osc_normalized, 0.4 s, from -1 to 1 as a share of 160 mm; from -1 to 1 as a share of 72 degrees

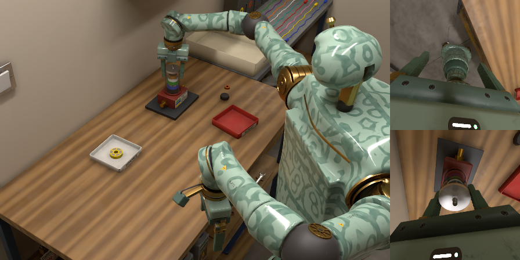R 343 -691 142, 1 1 -100, -96 30 0, 57. L 399 100 236, 0 0 -100, 0 -100 0, 110. Base. Camera 628 762 1118, -20 -74 -64, -97 22 4

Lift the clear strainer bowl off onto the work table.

[-0.005, -0.009, 0.385, 0.000, 0.000, 0.000, 0.17, 0.000, 0.000, 0.000, 0.000, 0.000, 0.000, -1.00, 0.000, 0.000, 0.000]
